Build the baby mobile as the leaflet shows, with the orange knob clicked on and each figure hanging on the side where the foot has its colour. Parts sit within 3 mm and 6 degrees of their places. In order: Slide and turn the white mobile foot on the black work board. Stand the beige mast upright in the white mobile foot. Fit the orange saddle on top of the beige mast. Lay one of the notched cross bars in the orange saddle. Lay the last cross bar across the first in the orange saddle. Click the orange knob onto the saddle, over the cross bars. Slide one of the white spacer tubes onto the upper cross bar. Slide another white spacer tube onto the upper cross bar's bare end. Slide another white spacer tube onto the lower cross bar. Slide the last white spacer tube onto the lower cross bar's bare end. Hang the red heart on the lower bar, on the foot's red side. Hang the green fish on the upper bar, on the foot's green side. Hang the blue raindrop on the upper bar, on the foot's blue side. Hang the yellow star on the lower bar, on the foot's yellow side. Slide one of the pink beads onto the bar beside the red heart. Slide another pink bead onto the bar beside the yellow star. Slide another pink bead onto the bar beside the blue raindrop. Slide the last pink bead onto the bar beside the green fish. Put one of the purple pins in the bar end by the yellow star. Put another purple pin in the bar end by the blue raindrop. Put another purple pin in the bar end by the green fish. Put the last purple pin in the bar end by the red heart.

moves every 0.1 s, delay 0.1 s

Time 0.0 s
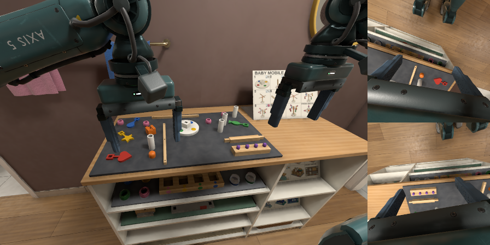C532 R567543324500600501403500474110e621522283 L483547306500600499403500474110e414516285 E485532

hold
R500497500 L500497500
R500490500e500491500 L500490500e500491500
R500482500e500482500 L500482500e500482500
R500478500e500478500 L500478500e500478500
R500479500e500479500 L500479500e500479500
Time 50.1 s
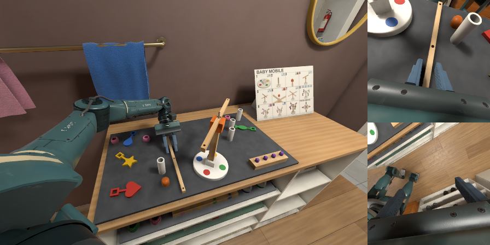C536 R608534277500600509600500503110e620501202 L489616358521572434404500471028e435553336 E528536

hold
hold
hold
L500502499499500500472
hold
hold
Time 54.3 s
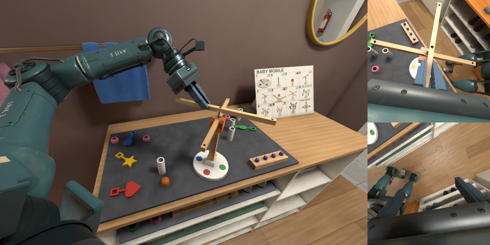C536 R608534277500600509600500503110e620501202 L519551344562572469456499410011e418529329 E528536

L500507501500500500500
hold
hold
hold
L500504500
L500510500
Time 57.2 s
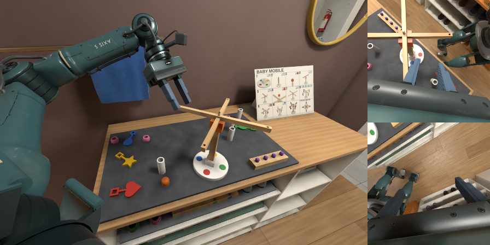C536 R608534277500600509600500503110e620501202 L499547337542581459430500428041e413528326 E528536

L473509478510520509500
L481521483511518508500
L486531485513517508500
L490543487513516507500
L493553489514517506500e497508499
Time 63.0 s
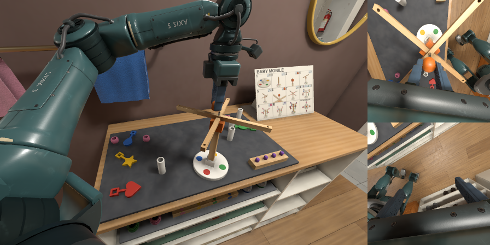C536 R608533277500600509600500503110e620501202 L525549340500600500503500400027e451510332 E528536

L508510501
L504510500
hold
hold
L500500500
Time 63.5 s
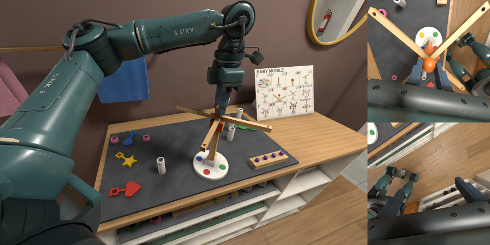C536 R608533277500600509600500503110e620501202 L528553340500600499507499400027e454512333 E528536

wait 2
L500502500
L500504500
L500505500
L500505500
L500504500
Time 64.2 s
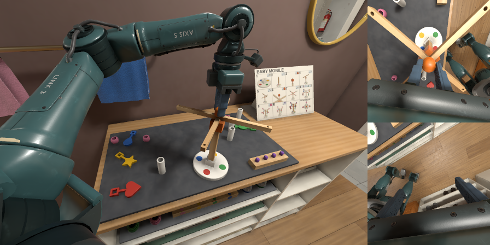C536 R608533277500600509600500503110e620501202 L528555340500600499507499400027e454513333 E528536

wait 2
L500501501
L500499501
L500497500
L500495500
hold
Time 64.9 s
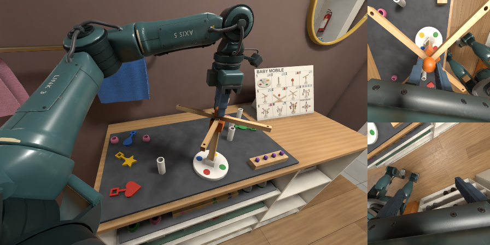C536 R608533277500600509600500503110e619501202 L528554340500600499507499400027e454513333 E528536

hold
hold
L500502500
L500505499
hold
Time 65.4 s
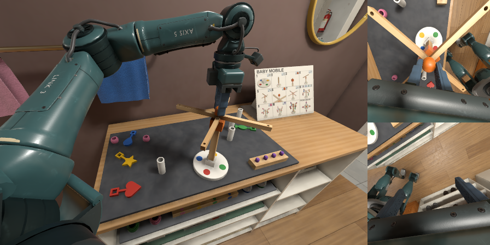C536 R608533277500600509600500503110e620501202 L528554341500600499507499400027e454512333 E528536

L500502500500500500517
hold
hold
hold
hold
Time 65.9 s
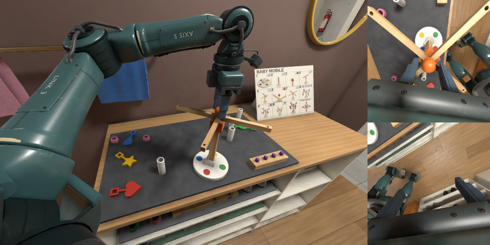C536 R608533277500600509600500503110e620501202 L528555340500600499507499400044e454513333 E528536

hold
R493502510500496500500 L500489500
R485504522501492500500 L499479500
R477505535502489500500 L496477501500499500500
R473506545503487501460 L491480502500497500500
R473507550504486501460e488490541 L483483503500494499500
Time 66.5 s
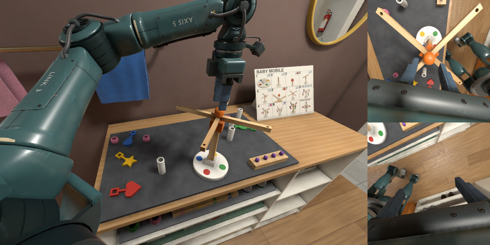C536 R601535289498599510599500516110e618498210 L527547341500600499508499400044e454510332 E528536

R473508553505487501460e487493542 L474486503500492498500
R473510554507488502460e487499542 L462487503501489498500
R474514555507489503460e488505541 L453488504501486498500
R476517553508490503464e489509539 L449493505500485498500
R477521552509492504500e489513537 L448499506500484498500
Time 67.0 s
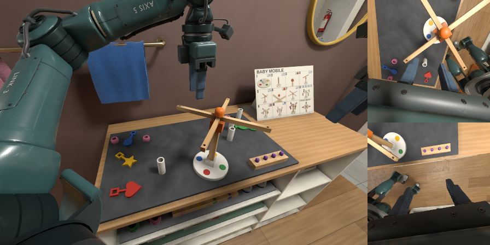C536 R586541318492598519592500539069e611497234 L507540343504600501528500404044e438509330 E528536

R478525551509493504500e489517535 L449505505501485498500
R479529550509494504500e489519534 L453508505501486498500
R480532547509495505500 L464509504501489499500
R482535544509496505500 L476508502501493500500
R483540542509497505500 L487504501500496500500
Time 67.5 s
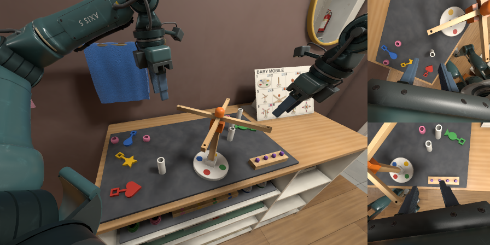C536 R574557345481593532586501550046e605506253 L483543345507600504551500414044e414517323 E528536

R484542539509499505500
R484544536509499505500
R485546534509500505500
R486547532508501504500
R488544528507501504500 L500501500
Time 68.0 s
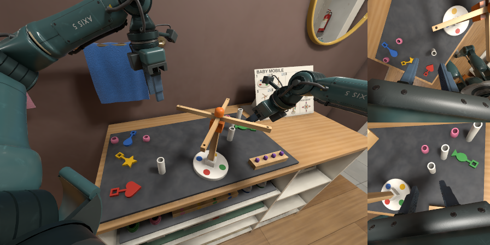C536 R565581365472585545585501553046e599524267 L481544345507600504553500415044e411518322 E528536

R491536521506501503500
R495526515505501502500
R498513508
hold
hold
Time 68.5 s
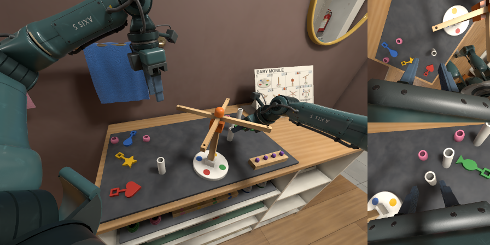C536 R561595374469580551585500552046e593538273 L481544345507600504553500415044e411518322 E528536

hold
R499508508
R497517515501500499500
R494520515
R494517513
R494516511
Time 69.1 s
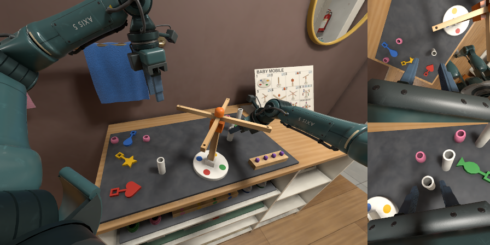C536 R560601378469580552585499552046e587544277 L481544345507600504553500415044e411518322 E528536

R494515510
R496509506
R499503502
hold
hold
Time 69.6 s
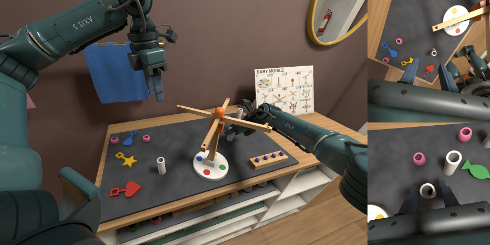C536 R558607382470580552585499552046e577550280 L481544345507600504553500415044e411518322 E528536

R500500500500500500460
R500500500500500500460
R500500500500500500460
R500500500500500500465
hold
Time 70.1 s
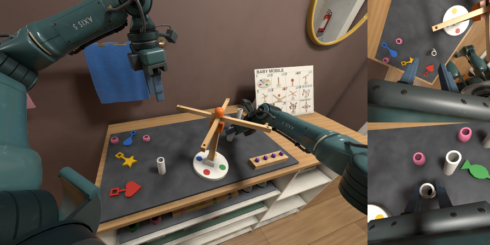C536 R558607382470580552585499552030e577550280 L481544345507600504553500415044e411518322 E528536

hold
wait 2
R501490500
R501479499499501499500
R504477496498505498500
R507480491496511498500
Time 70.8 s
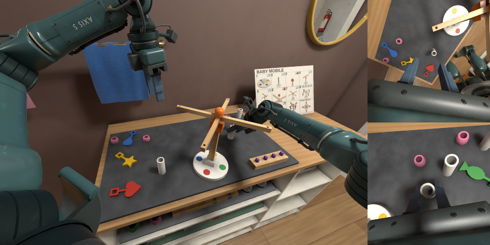C536 R558603382470580552586499551026e579547280 L481544345507600504553500415044e411518322 E528536

R513479485493518498500
R517478479489523497500e507457494
R518478474486528497500e499456494
R517479471484530497500
R516483470483530499500
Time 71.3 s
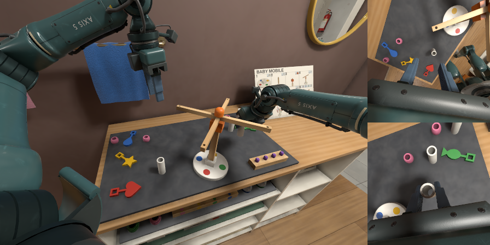C536 R565591373492589546599500517026e585527276 L481544345507600504553500415044e411518322 E528536

R514485469482530501500
R511487468482529503500
R509488468482528505500
R507490468482528507500
R505492469483528509500
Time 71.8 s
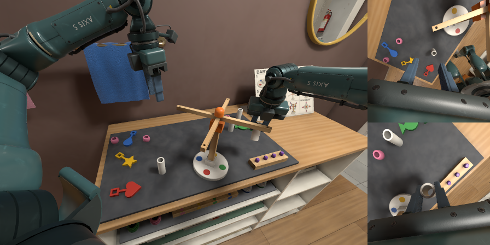C536 R573582356507599515593499462026e582517275 L481544345507600504553500415044e411518322 E528536

R504493470484528512500
R503493470485528514500
R502493470486528515500
R500493472488527516500
R499493474490527517500
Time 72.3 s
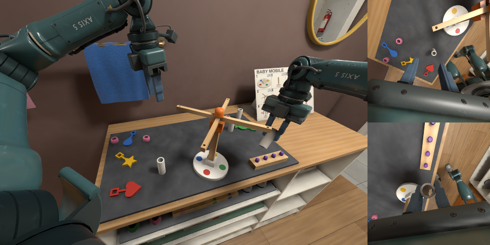C536 R575579341487599489564500423026e589518271 L481544345507600504553500415044e411518322 E528536

R499493475492528518500
R498492476494528519500e538497467
R498492479496528519500e537497462
R498491481498528519500
R498490482500528519500
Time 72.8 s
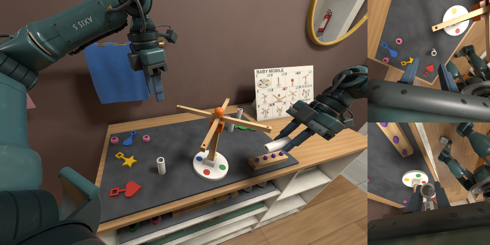C536 R574575327450586492516500401026e609516255 L481544345507600504553500415044e411518322 E528536

R498489485502527518500
R498489487503526516500
R498490491503521512500
R499492494503515508500
R499496498502507504500
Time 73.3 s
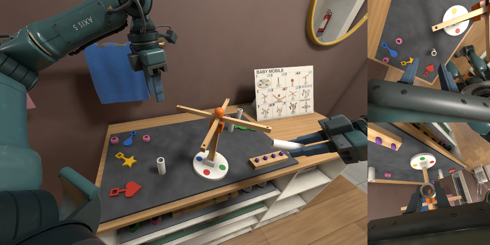C536 R573569318428563529462500408026e624519230 L481544346507600504553500415044e411518322 E528536

R500499500
hold
hold
R499490504500500499500
R498481508500500498500
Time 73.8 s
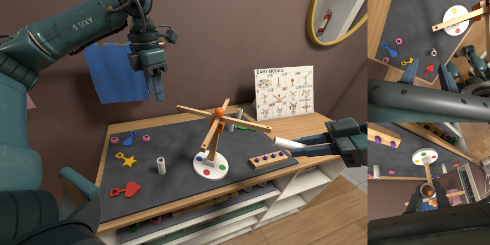C536 R573568317428560535456500410026e625519226 L481544345507600504553500415044e411518322 E528536

R496483509500500498500
R493490508
R491495506
R491499505
hold
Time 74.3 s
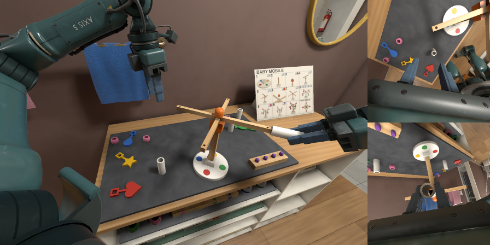C536 R571561321430562535456501410026e623515230 L481544345507600504553500415044e411518322 E528536

R498500501
R500500500
hold
R499500501
R490500505
R480500509
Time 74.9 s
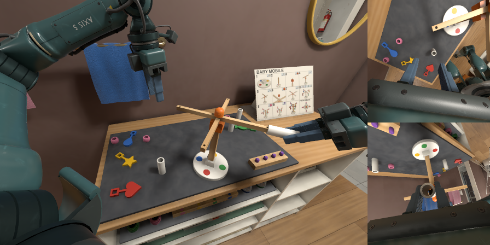C536 R568561323430562535456501410026e622515231 L481544345507600504553500415044e411518322 E528536

R475500512
R473500514
R472500514
R471500513
R472500513500501500500e485491518
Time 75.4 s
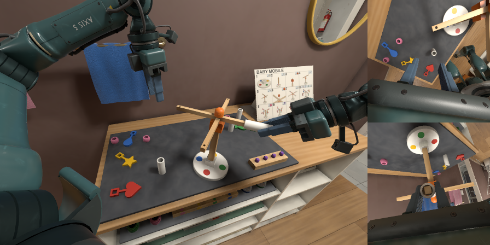C536 R553561330429562535456501410026e617513240 L481544345507600504553500415044e411518322 E528536

R475500512
R481500510
R487500506
R494500503
hold
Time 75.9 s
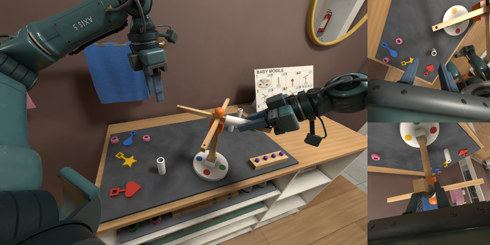C536 R543561335430562536455501411026e611510248 L481544345507600504553500415044e411518322 E528536

R500500500
hold
R500500500500500499516
hold
R500500500500500500500
hold
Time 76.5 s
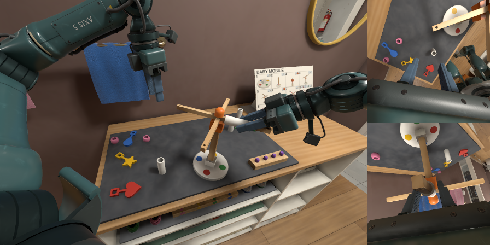C536 R542561335430562536455501411037e610509249 L481544345507600504553500415044e411518322 E528536

hold
hold
R509493495 L500508500502506498500
R517485491 L499518499503513495503
R519482489500498499500 L498528497503520492500
R518483489499496498500 L497535497504526490500
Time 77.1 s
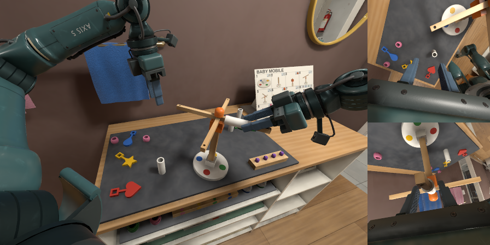C536 R546558333430562536455501411042e612509245 L481548345511599506545500411044e408521321 E528536

R517483487498491496500 L497539497503529488500
R516482483498485494500 L497540495502529488500
R520479477498479490500 L496540494500529487500
R525476472497473487500 L496540493499530487500
R527476470498470486500 L496540493498530488500
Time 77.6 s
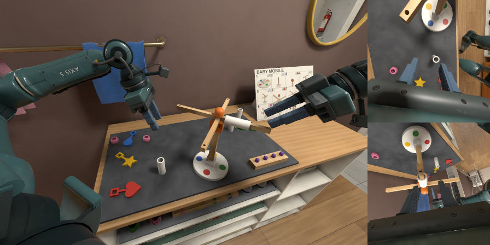C536 R556548324431570519476502403042e613505241 L480569343534594497494500400047e395535312 E528536

R528480470500470486500 L495540493496529489500
R530483470501470486500 L495538493495528489500
R530486471503470486500 L495535492494527490500
R530489472505470486500 L495528493495522492500
R532492473506470486500e499490488 L496520495496516495500e507500508
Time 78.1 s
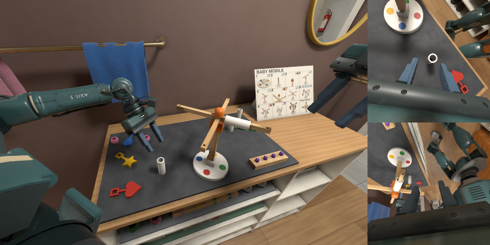C536 R572537308452586485532502405042e609500242 L477590339545583468443499418047e393541310 E528536

R531496473507470488500e503492483 L498510498498508498500
R531498474509469489500e508495478
R531501475511469489500
R530504476511470491500
R529508477512471493500
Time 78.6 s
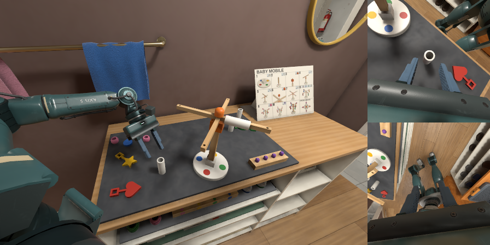C536 R589535293484597482579501438042e613497231 L476595338544580458431500427047e395541313 E528536

R529511477513471494500
R527513479513472495500
R525515480513473497500
R519513484510478499500
R513510489507484499500
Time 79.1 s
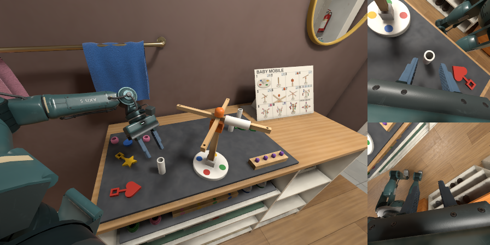C536 R605541281500600502599500488042e623508210 L476595338544580458431500427047e395541313 E528536

R506506495503492499500
R502502498501498500500
hold
hold
L505508495
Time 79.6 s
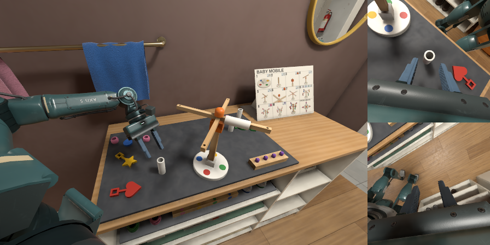C536 R608544278500600509600500503042e626513203 L476595338544580458431500427047e395541313 E528536

L509516491
L510518490
L510517491
L509516492
L507514493
